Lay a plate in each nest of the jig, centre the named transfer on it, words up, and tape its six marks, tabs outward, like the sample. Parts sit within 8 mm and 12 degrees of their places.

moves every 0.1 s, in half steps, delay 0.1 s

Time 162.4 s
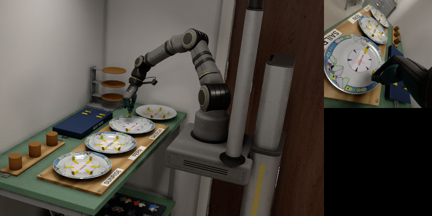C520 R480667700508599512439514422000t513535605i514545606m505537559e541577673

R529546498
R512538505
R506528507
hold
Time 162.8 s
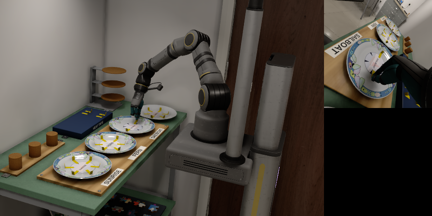C520 R486674699506599512453514413000t513535605i514545606m505537559e542579676

hold
hold
hold
Rt500503499
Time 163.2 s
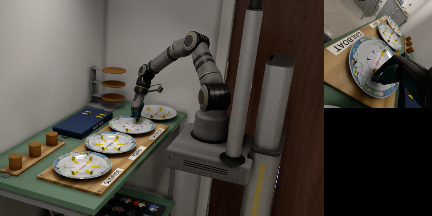C520 R487676699507599512453514413000t513535605i514545606m505537559e542580677

R500498500t500501500i500498500
Rt500499500i500501500
Rt500499500i500501500
Rt500499499i499503500
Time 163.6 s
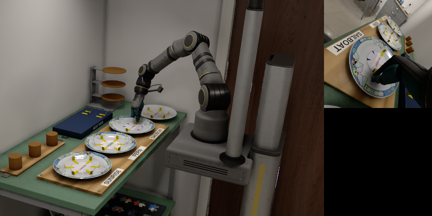C520 R487675699507599512453514413000t512533605i514544606m505537559e542580676

R498498501t500499499i499505500
R498490501t500496499i499508500
R498478501t500493499i498515500m500500502
R492456502500508500500t500495500i499508499m500500503
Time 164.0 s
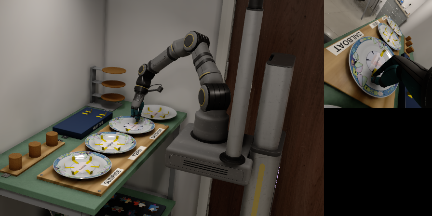C520 R486675699507599512453514413000t512530604i513548606m505537559e542580676

R482440503500520500500i500503499m500500502
R451446510500550500500i500498500m500500502
R422462517500582500500
R396482523500610500500
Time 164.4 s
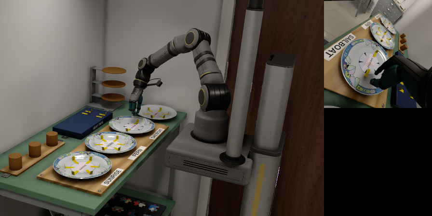C520 R483667700508599511442514420006t512526604i513553605m505537562e542577674

R385492526500626500500
R379496530500634500500
R379496530501636502500
R381498529501630502500
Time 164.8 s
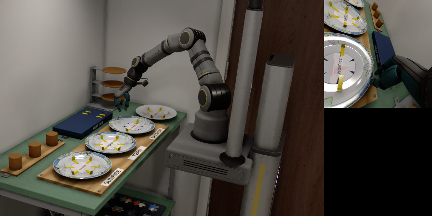C520 R467666703515599504406515469006t512526604i513552606m505537562e536576670

R391502526501616502500
R416516519503588503500
R443532513503558503500
R471542507
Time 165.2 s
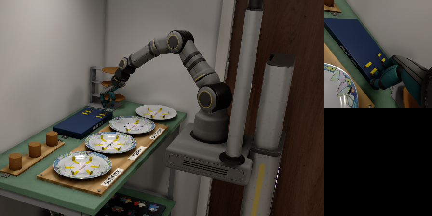C520 R450668706514599495405515529006t512526604i513552606m505537562e522578662

R487540504502514501500
hold
hold
R500506500
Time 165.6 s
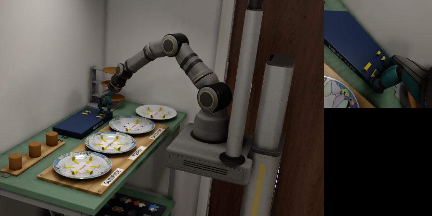C520 R449672707513599495407514534006t512526604i513552606m505537562e520580662

hold
hold
hold
Rt500503500i500496500
Rt500505500i501494500
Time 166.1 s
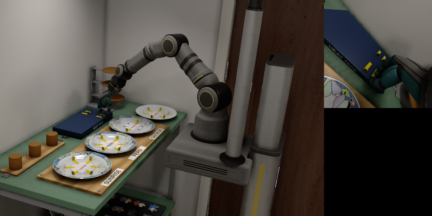C520 R449673707513599495407514534006t512526604i513552606m505537562e520581662

Ri501493500
Rt500505500i501493499
Rt500505500i501494499
Rt500505500
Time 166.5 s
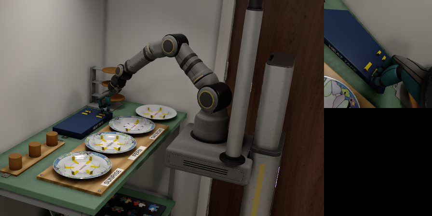C520 R449673707513599495407514534000t512531605i514545606m505537562e520581662

Rt500501499i500498499
Rt501503499i501497499m500500499
R501498502t501504499i501496499m500500498
R501488502t501505499m500500497
